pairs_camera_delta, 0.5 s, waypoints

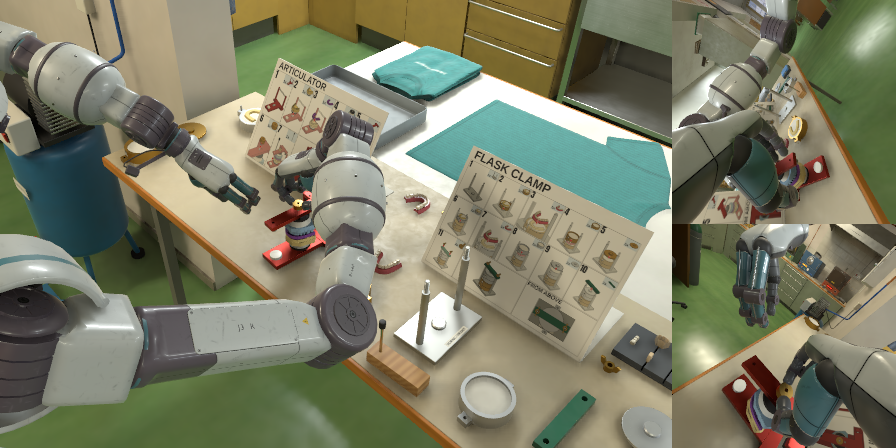R -88 -43 1479, -1 76 65, -86 -33 38, 10, tips 25 35 134, 27 76 135, 9 56 79. L -226 -53 1406, 33 47 82, -82 -29 49, 52, tips 21 -22 153, 30 -94 155, 6 -94 155. Base. Camera 1051, 0 -77 -64

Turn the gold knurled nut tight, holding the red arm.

R: position x=+1 y=-2 z=-1 rotation rx=+0.1 ry=+0.0 rz=+0.0 grip=-10 thumb thumb_x=+0 thumb_y=+4 thumb_z=-1 index index_x=+0 index_y=-4 index_z=-1 middle middle_x=+0 middle_y=+0 middle_z=+0 | L: position x=+54 y=+26 z=-7 rotation rx=+9.9 ry=+12.7 rz=+8.3 grip=-1 thumb thumb_x=+0 thumb_y=+0 thumb_z=+0 middle middle_x=+0 middle_y=+0 middle_z=+0 | base forward=+0 left=+0 turn_left=+0.0
